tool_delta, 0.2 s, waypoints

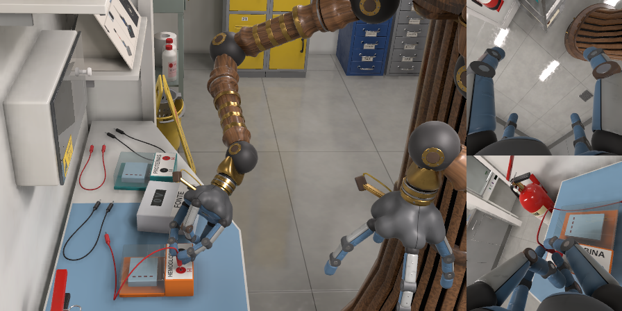R -94 1011 1220, -51 55 -66, 32 84 44, 0, tips 0 34 121, 11 0 179, 0 37 179, -10 0 178. L 317 809 929, -10 99 3, 2 -2 100, 195, tips 0 110 179, 110 0 179, 0 -110 179, -110 0 179. Base. Camera 1127, 2 52 86, 100 -3 0

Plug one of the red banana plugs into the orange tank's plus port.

R500504502499500500500t500500500i487501492m500498499r512501493 L500500500 B500500500
